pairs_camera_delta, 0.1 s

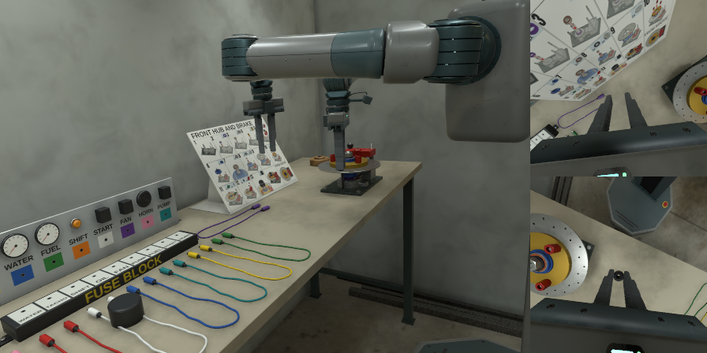R 234 -35 1154, 9 97 24, -33 26 -91, 22. L 8 -94 1253, 9 97 24, 89 -19 41, 30. Base. Camera 394, -9 -97 -24

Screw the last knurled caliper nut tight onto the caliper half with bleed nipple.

R: position x=+34 y=-30 z=+48 rotation rx=+0.2 ry=+0.1 rz=-0.4 grip=-22 | L: position x=+0 y=+0 z=+0 | base forward=+0 left=+0 turn_left=+0.0
